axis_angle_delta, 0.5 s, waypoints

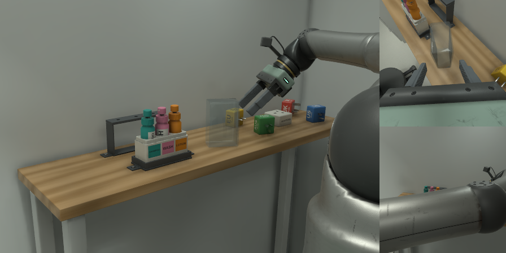R 581 -386 102, 36 61 -70, 87 -50 0, 70. Camera -118 373 343, 75 -61 -28, -63 -78 1

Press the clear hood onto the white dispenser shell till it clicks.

position: 2.2 3.6 -4.2
